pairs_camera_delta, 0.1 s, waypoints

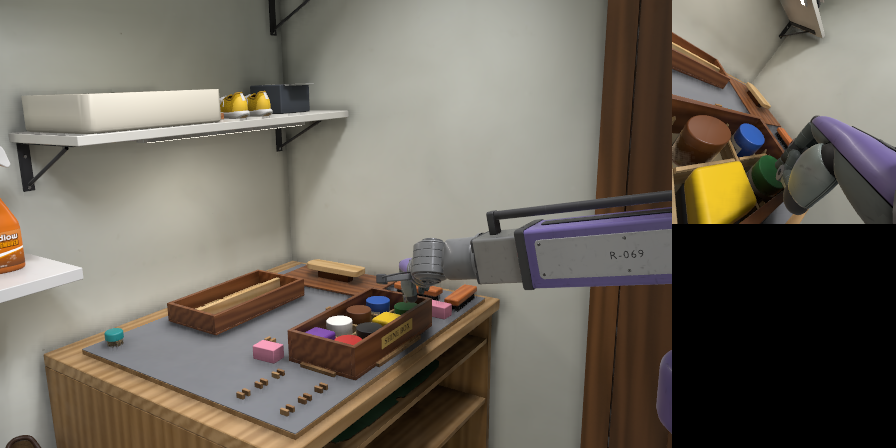R 152 159 1318, 1 80 60, -5 -60 80, 0, tips 21 45 80, 18 49 119, 6 37 88, -9 32 79, -19 32 71. Base. Camera 535, -3 -97 -22

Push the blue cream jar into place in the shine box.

position x=+0 y=+1 z=-7 rotation rx=-4.9 ry=-2.3 rz=-1.1 thumb thumb_x=+0 thumb_y=+0 thumb_z=+0 index index_x=-1 index_y=+0 index_z=+0 middle middle_x=+0 middle_y=-1 middle_z=-1 ring ring_x=+0 ring_y=+0 ring_z=+0 little little_x=+1 little_y=+0 little_z=+1 | base forward=+0 left=+0 turn_left=+0.0
